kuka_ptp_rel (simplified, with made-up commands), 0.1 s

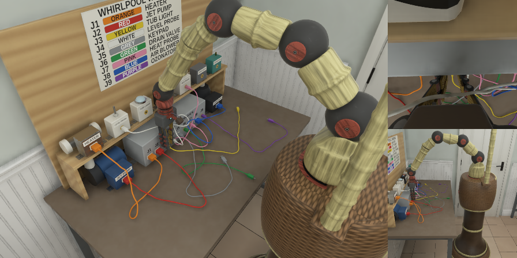R joints -3 47 26 75 -1 32 2, 683 33 917, 0 -1 -100, 2 -100 1, 27. Torso joints 416. Base. Camera 1 693 1777, 48 -60 -64, -78 -62 -1

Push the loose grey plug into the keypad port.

PTP_REL {A1 -0.18, A2 -2.04, A3 1.05, A4 2.41, A5 -0.04, A6 -1.43, A7 0.23}
